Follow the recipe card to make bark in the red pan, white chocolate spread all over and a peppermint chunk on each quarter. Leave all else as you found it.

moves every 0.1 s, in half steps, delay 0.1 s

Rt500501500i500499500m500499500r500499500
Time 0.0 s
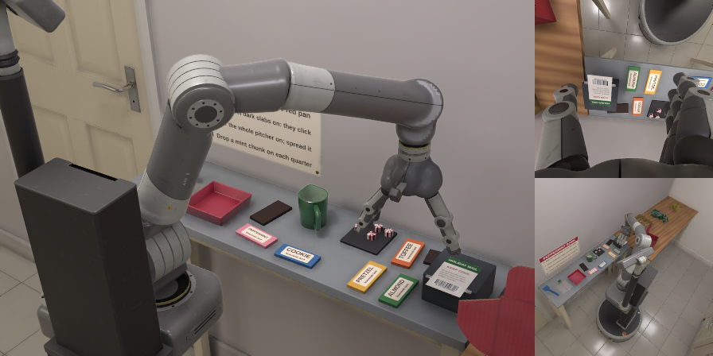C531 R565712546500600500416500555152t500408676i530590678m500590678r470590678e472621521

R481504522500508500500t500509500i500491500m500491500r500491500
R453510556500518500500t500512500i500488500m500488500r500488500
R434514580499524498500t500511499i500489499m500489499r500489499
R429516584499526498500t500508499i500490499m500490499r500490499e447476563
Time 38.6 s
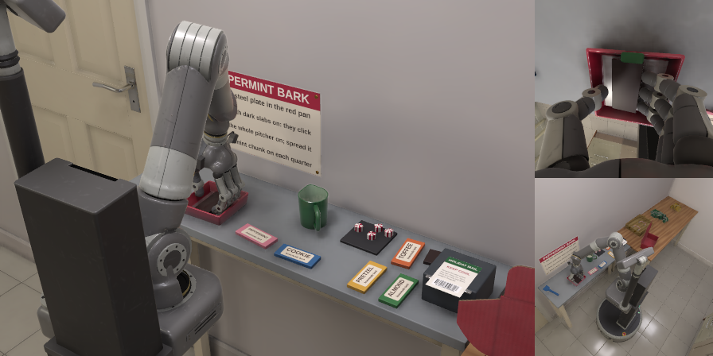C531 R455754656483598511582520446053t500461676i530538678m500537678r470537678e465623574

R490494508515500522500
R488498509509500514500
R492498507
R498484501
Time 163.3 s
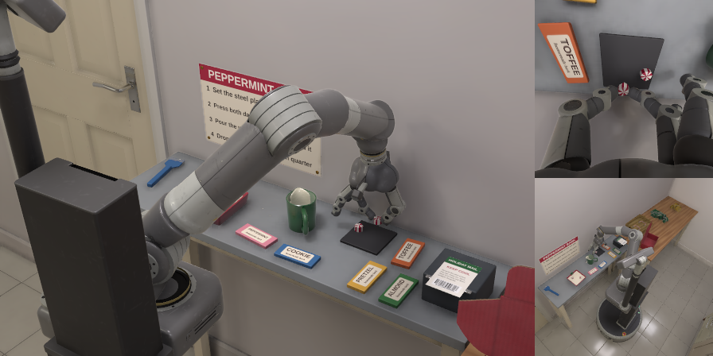C531 R559748618510598514420500560016t500478676i530599674m500518678r470600675e505641532

R474444471500538500500e443456489
R472448472498538501500
R469454480498536501500
R464462490501536502500
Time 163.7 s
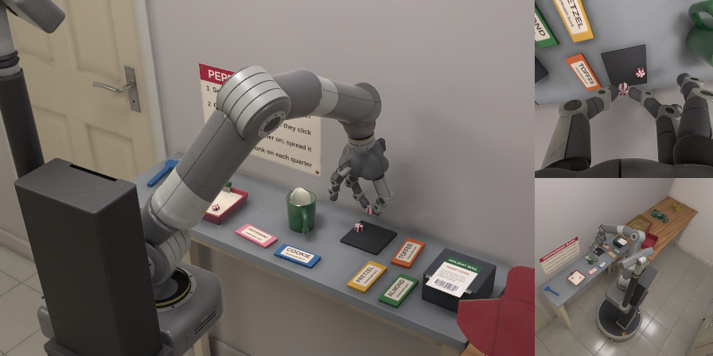C531 R554737612514598511437500578016t500478676i530595676m500518678r470600675e492631530

R457470499501538502500
R451478506498538501500
R444488517498536501500
R441494524500536500500
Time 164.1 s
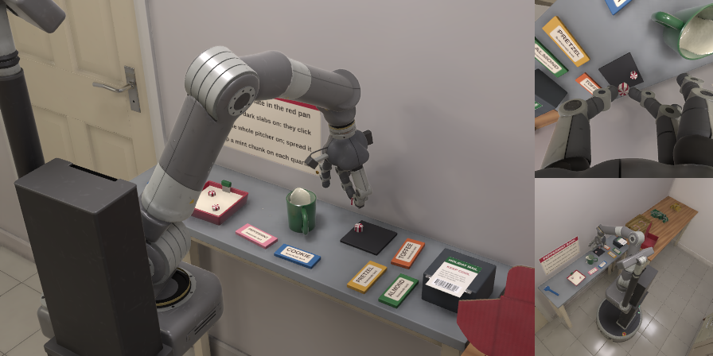C531 R543730612517598506466500594016t500478676i530595676m500518678r470600675e479623534

R438498528501536502500
R438498529499536503500
R439500531498536501500e478492526
R437500532500536500500e481492522
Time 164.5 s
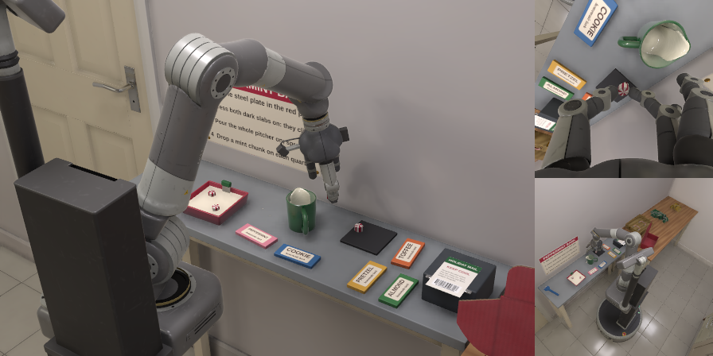C531 R530729618517598501493500600016t500478676i530595676m500518678r470600675e471619541

R437500530501538502500e482494522
R437500530501538502500e487496522
R438500529500536500500e491498521
R437500530500536500500
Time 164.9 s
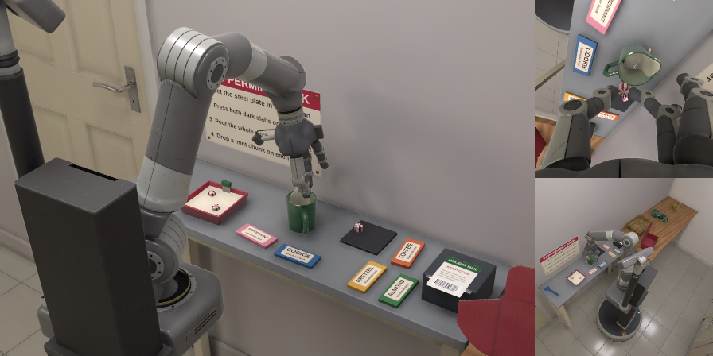C531 R516729625517598496522500597016t500478676i530595676m500518678r470600675e466618547

R437500530501536502500
R439500531501536502500
R438500529501538502500
R437502530500538500500
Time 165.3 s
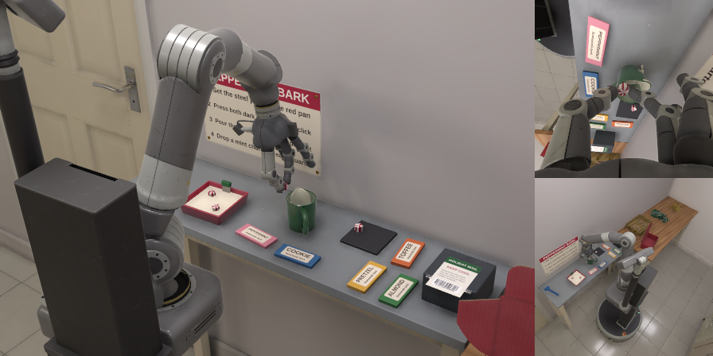C531 R503729631515598492546500589016t500478676i530595676m500518678r470600675e465618552

R439504531500536500500
R442506534501536502500
R444512534501538502500e525516533
R447518535500538500500
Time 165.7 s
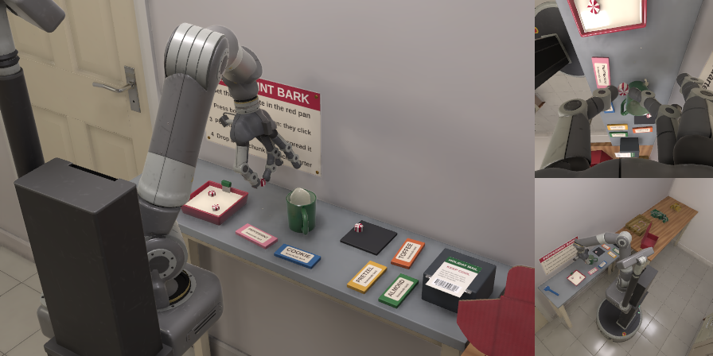C531 R488730639512599488572500569016t500478676i530595676m500518678r470600675e467619558

R451522535500536500500
R452526537501536502500
R457530540501536502500
R459536539500538500500
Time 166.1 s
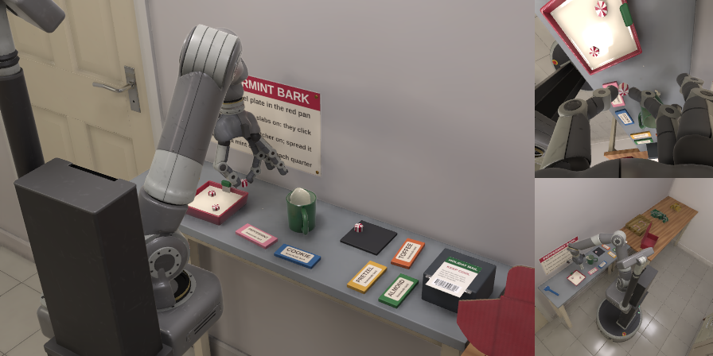C531 R477736647508598484589500546016t500478676i530595676m500518678r470600675e472624567

R458538541502538499500
R460538541502536499500
R469542531500528500500e516528543
R478544521500520500500e517526534
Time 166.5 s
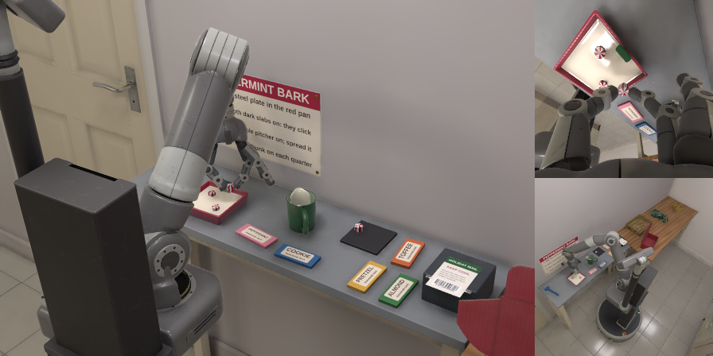C531 R468744656504598482598500519016t500478676i530595676m500518678r470600675e475630579

R489538511503510501500
R497526503t500506498m500492497
R502514499t500502499m500497499
R502506499t500499500m500501500
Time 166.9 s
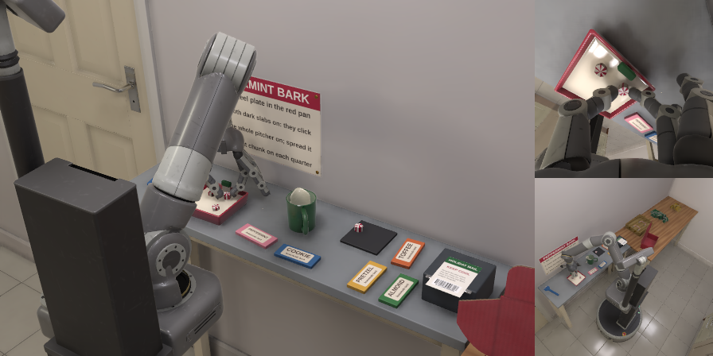C531 R466752658502598483599500513016t500478676i530595676m500518678r470600675e478634585

Rt500498500m500502500
Rt500497500m500503500
Rt500495500m500504500
Rt500496500i500514493m500505500r500512493
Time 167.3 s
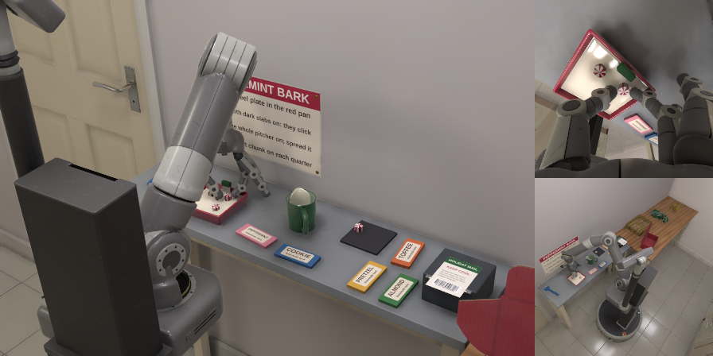C531 R466752658502599483599500513022t500476676i530595676m500521678r470600675e479634585

Rt500498500i500520489r500518488
R502494499t500498500i500520488m500503500r500516489
R511472494500506500500t500499500i500515489r500510492
R524450489502512499500i500511491r500509493
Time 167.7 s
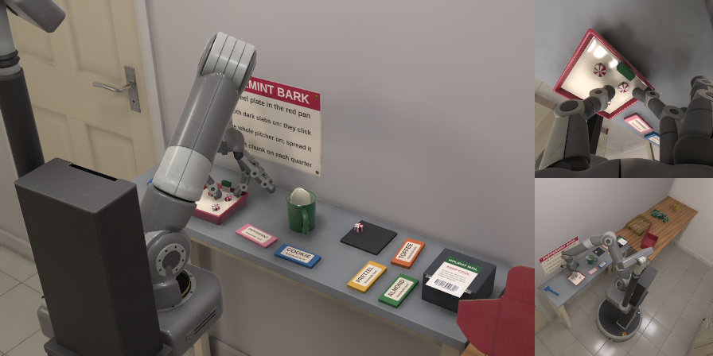C531 R466751657502599483599500512030t500472676i530615665m500525678r470615665e478634585

R542446480506522500500r500508493
R558452472509530501500r500505496
R567456468509534501500i500502498r500504497e495472440
R568460470508536499500
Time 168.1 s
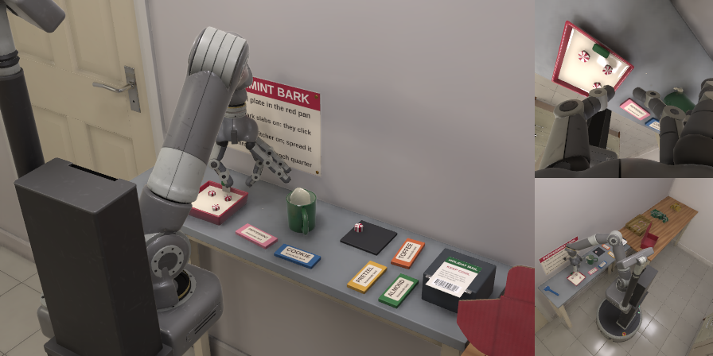C531 R477740653499599488600500493030t500472676i530623658m500526678r470623658e475627574

R570470470506534500500
R571476467506534498500
R575484466507534497500
R577492465509534496500
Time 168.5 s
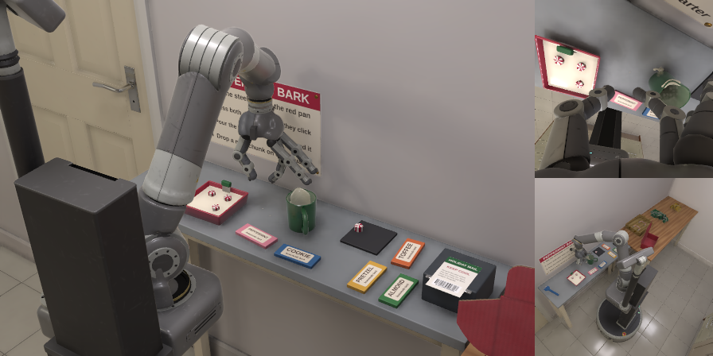C531 R492733646498600495594500467031t500472676i530624657m500526678r470624657e473623564

R577498465507534495500
R577498465507534495500e502496476
R577500465507534495500
R578502464506534493500
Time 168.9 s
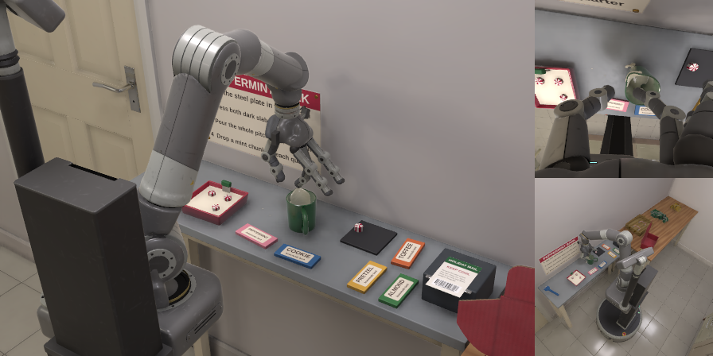C531 R510732638500600501582501443031t500472676i530624657m500526678r470624657e471621557

R575506466506534493500
R573510466506534493500
R571516467505534492500
R570524470505534492500
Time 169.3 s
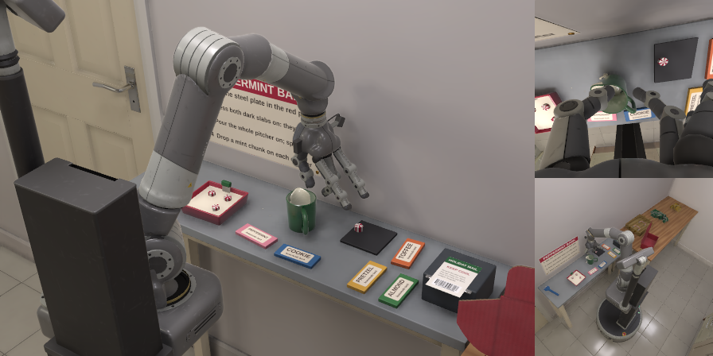C531 R527734630505600505564501423031t500472676i530624657m500526678r470624657e473621554

R568532470505534492500
R566536471504534492500e529512498
R559536474504530492500
R547532478504524492500
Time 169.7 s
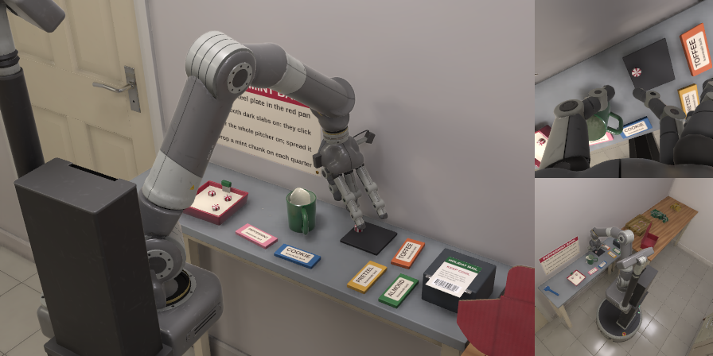C531 R542742624512599506542501409031t500472676i530624657m500526678r470624657e478623554

R532524484502518493500
R520514490500512496500
R509506496499506498500
R504502499
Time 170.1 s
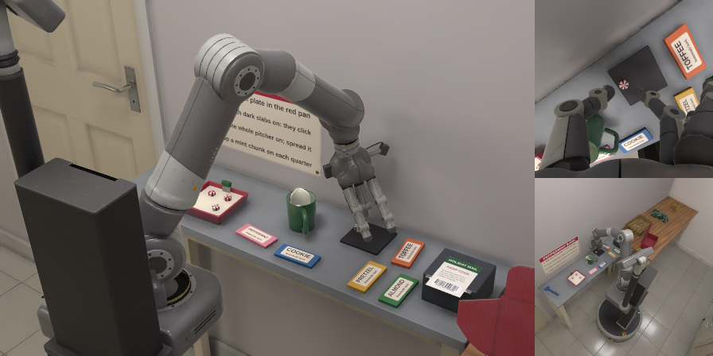C531 R548746620516599506531501405031t500472676i530624657m500526678r470624657e481625555

R502500499
hold
hold
hold
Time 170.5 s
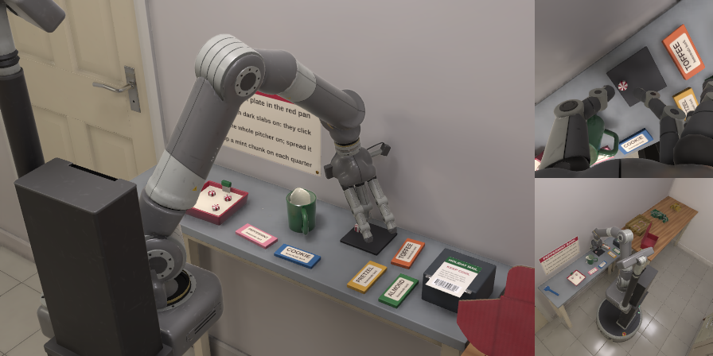C531 R549746620516599505530500405031t500472676i530624657m500526678r470624657e482625555

R500524500
R500548500
R500548500
R497530499
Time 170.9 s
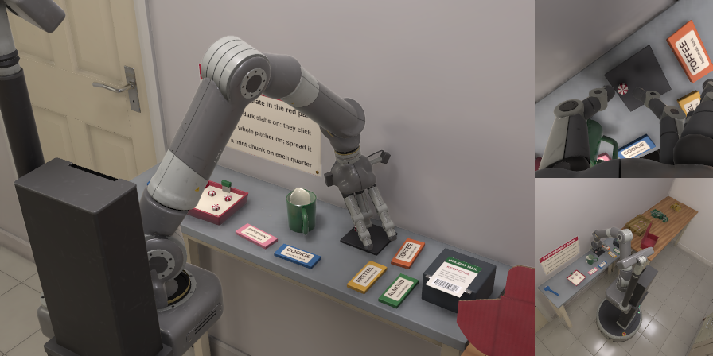C531 R549753620516599505530500405031t500472676i530624657m500526678r470624657e484626556

R497514499
hold
hold
Rt500505500m500496500
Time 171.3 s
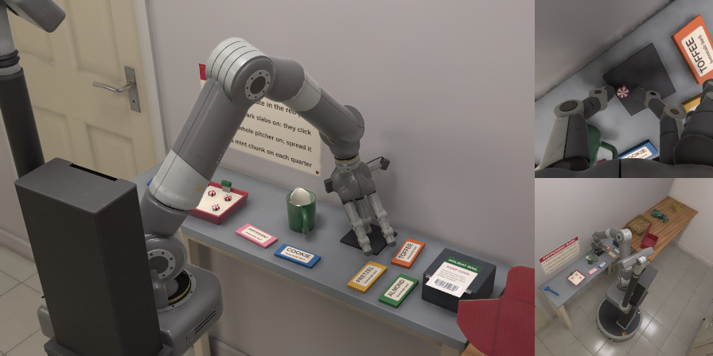C531 R549756620516599505530500405031t500472676i530624657m500526678r470624657e486628558

Rt500508500m500492500
Rt500504499i500499502m500495499r500498501
Rt500503500i500501500m500497500r500501500
Rt500505500m500495500
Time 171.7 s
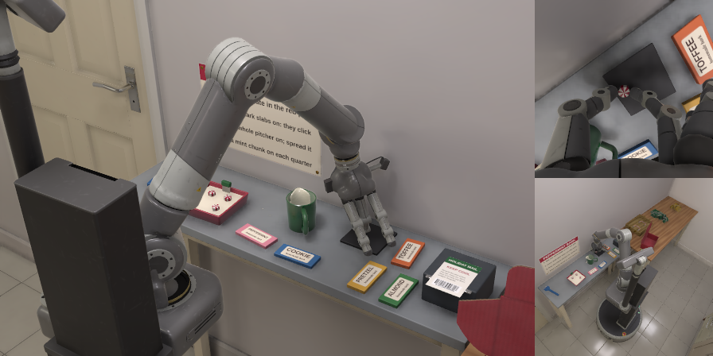C531 R549756620516599505530500405019t500477676i530624657m500520678r470623658e486627558

hold
Rt500501500m500499500
Rt500503498i500499500m500495497r500498502
Rt500505497i500497503m500490495r500494505
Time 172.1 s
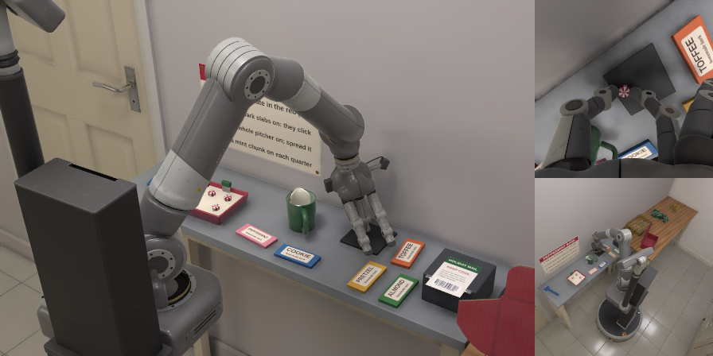C531 R549756620516599505530500405017t500479676i530623658m500519679r470625656e486627558

Rt500507497i500493506m500488495r500493506
Ri500492506r500492506
Ri500491507m500490497r500492506
Ri500493505r500492506
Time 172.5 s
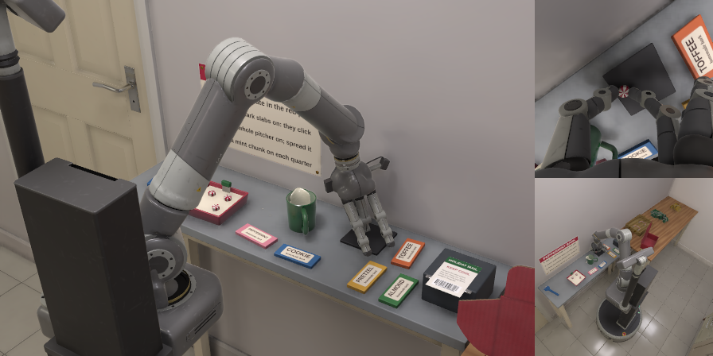C531 R549756620516599505530500405015t500479676i530615666m500518677r470617663e486627558

Ri500494504r500492505
Ri500497502r500492505
R498494501i500496502r500492505
R491468504i500496502r500492505
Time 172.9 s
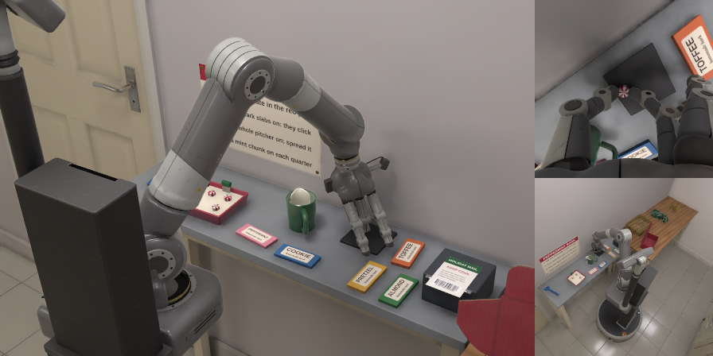C531 R549756620516599505530500405015t500479676i530608670m500518677r470607670e486627558

R479438506500502500500i500496502r500492504e462478484
R457424512500504500500i500495503r500492504e447470484
R439424519500504500500i500495503r500494503e436468488
R424434526500504500500
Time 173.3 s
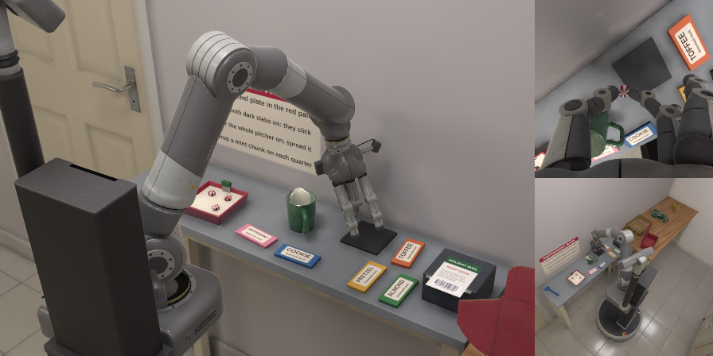C531 R542742622517598505528500404015t500479676i530602673m500518677r470598675e478623555

R414450528498504501500
R407470531498504501500
R401486533501504502500
R399496533501504502500
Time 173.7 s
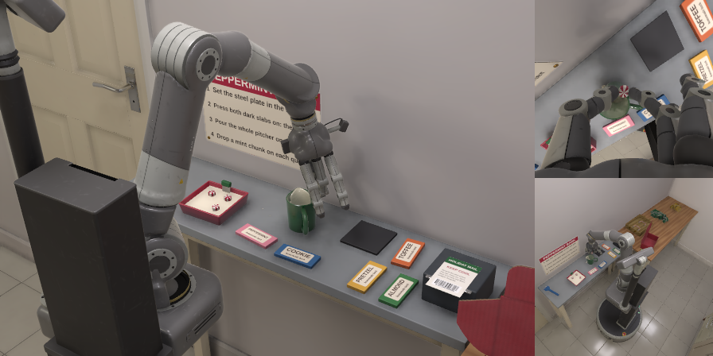C531 R522733629517598504525500403015t500479676i530600675m500518677r470595676e463617554

R401498533498504501500
R401500533498504501500
R401500533501506502500
R399502532
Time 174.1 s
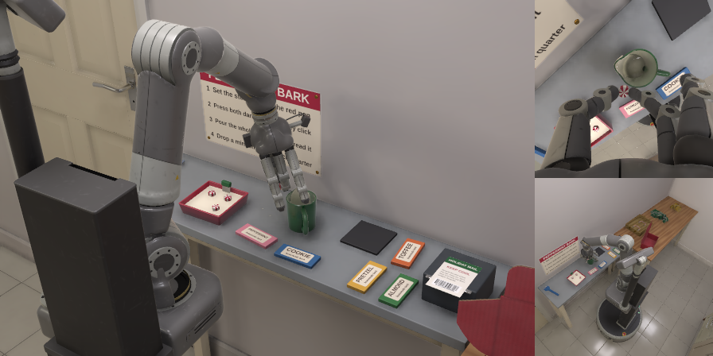C531 R500732636518598503521500402015t500479676i530600675m500518677r470595676e454616555

R399502532500504500500
R401506533500504500500
R401514533501504502500e507506519
R403524532501504502500
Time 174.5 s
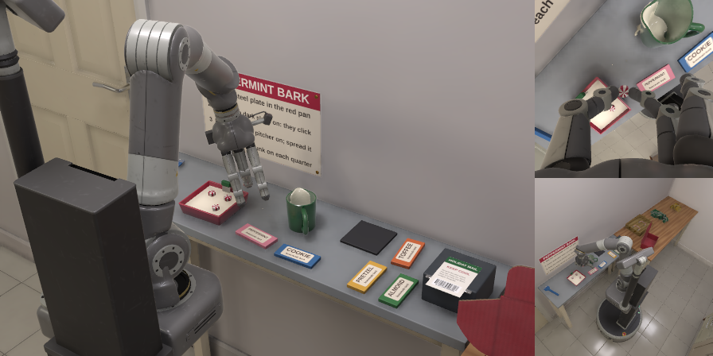C531 R477734643518598503518500402015t500479676i530600675m500518677r470595676e450615557

R411530529501504502500
R433524521
R464516511500502500500
R476512509
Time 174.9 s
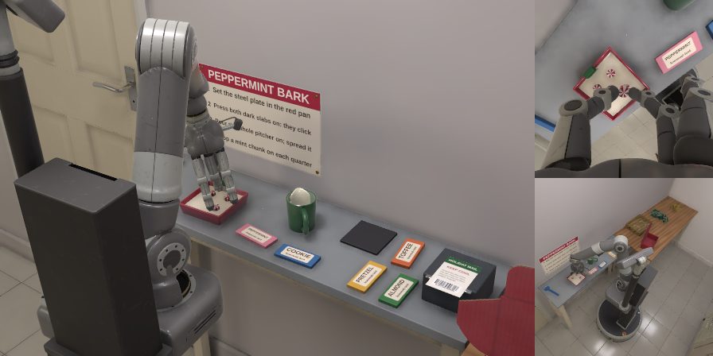C531 R460739649518598503515500401015t500479676i530600675m500518677r470595676e453617564

R476512509
R475512507e493502515
R477514507501502502500e478500517
R476514509e468500516
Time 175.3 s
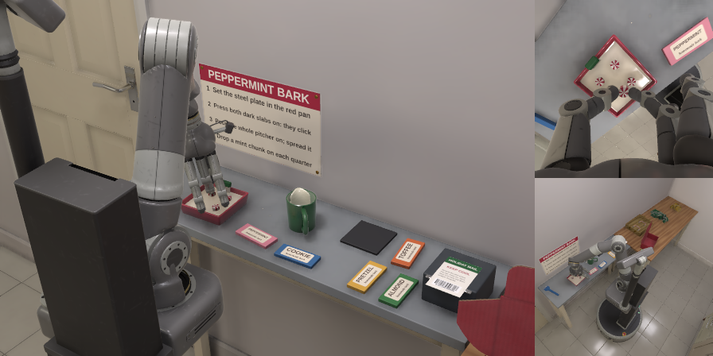C531 R455742651518598502514500401015t500479676i530600675m500518677r470595676e453618568

R478516508e466502517
R481520505500500500500e466504517
R482522504e467504519
R483522506e468504518
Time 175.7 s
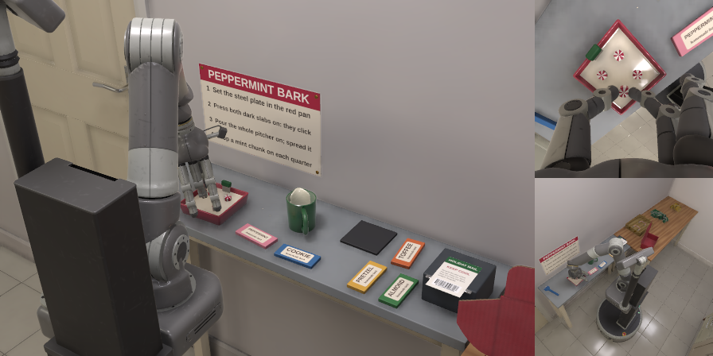C531 R450746652517599502513500401015t500479676i530600675m500518677r470595676e446619572

R485522506e472504517
R493522503e480506514
R499520498t500505498m500494498e487504511
R501512497500502500500t500501500m500499500
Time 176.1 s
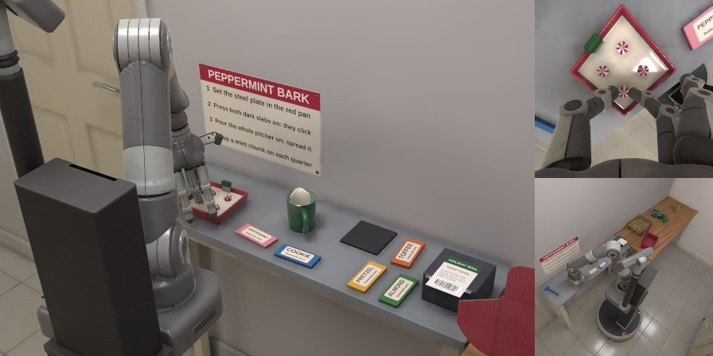C531 R448751653517599502513500401015t500479676i530600675m500518677r470595676e440620576

R500504500t500499500m500501500
Rt500497500m500502500
Rt500496500m500503500
Rt500495500m500504500
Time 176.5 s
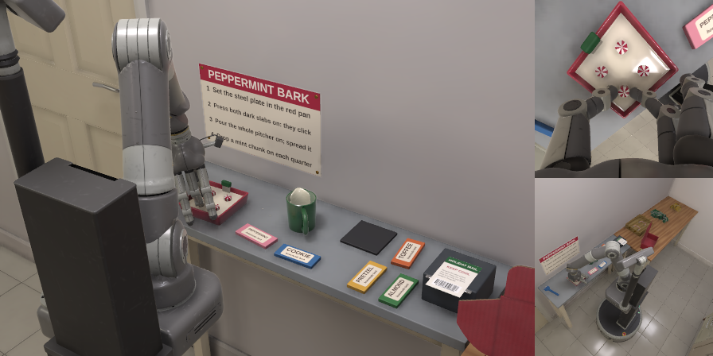C531 R448752653517599502512500401019t500477676i530600675m500520678r470595676e439620577

Rt500497500i500507496m500504500r500508496
Rt500498500i500514491r500517491
Rt500499500i500518487m500502500r500522486
R500488500t500499500i500516488
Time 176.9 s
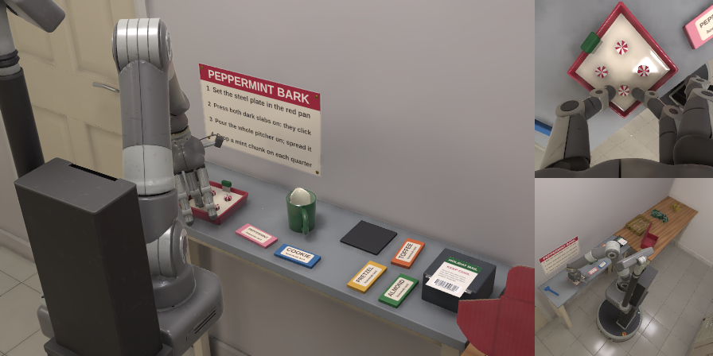C531 R448752653517598502512500401027t500474676i530609669m500524678r470607670e439620577

R500462500i500512491r500513490
R499438492500498500500t500493500m500506500r500508493
R494428479500492500500t500485500i500503497m500515500r500506495
R489426466500488500500t500478500i500501499m500522500
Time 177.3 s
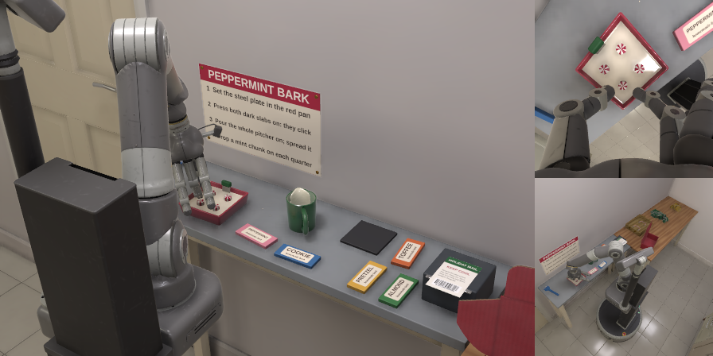C531 R448744653517598502513500401031t500472676i530623658m500526678r470621659e439618571

R486424452500484500500t500480500i500502498m500520500
R483420442500480500500t500486500
R481420437497478499500
R484434446497482499500
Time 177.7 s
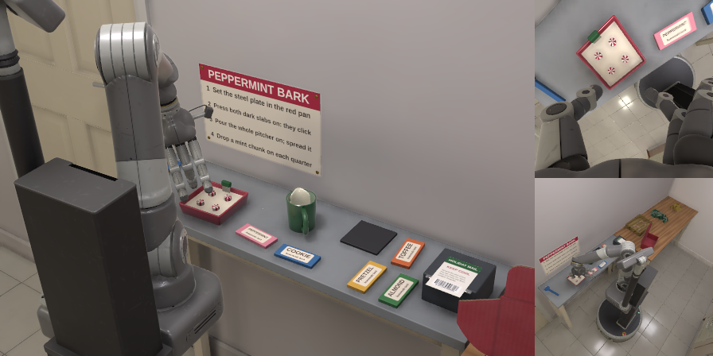C531 R444725641517598506527501404076t500450676i530623659m500549678r470625657e438614551

R492468473
R498492494498498501500
hold
hold
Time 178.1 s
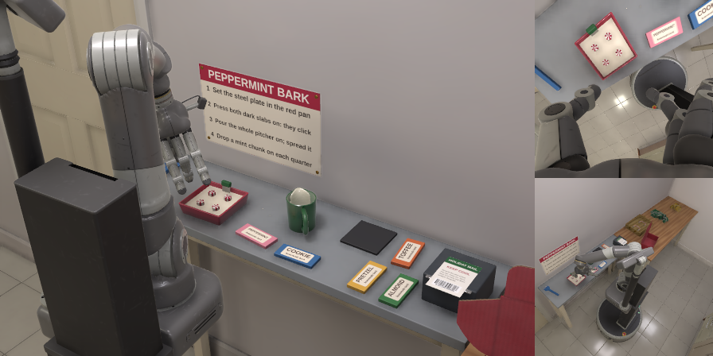C531 R442718636516598506533500406079t500448676i530623659m500550678r470625657e437613540

hold
hold
hold
hold
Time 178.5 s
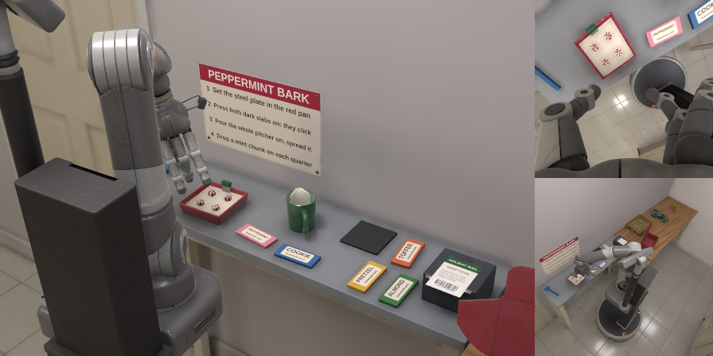C531 R442718636516598506533500406079t500448676i530623659m500550678r470625657e437613540

hold
hold
hold
hold
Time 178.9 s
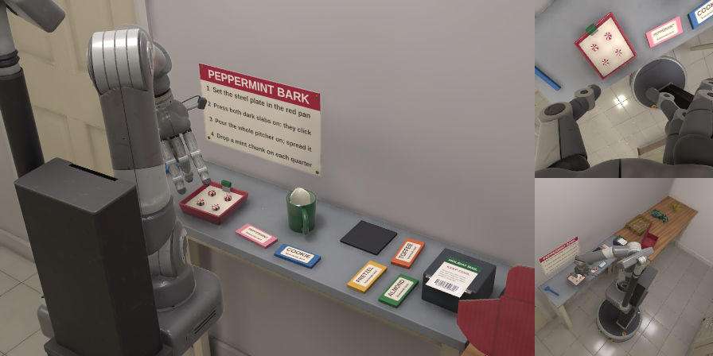C531 R442718636516598506533500406079t500448676i530623659m500550678r470625657e437613540

hold
hold
hold
hold
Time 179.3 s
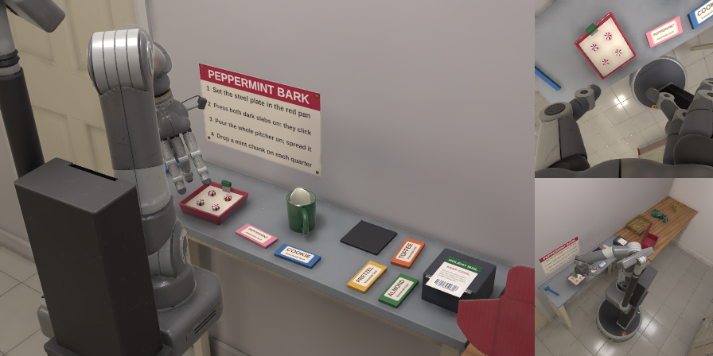C531 R442718636516598506533500406079t500448676i530623659m500550678r470625657e437613540

done
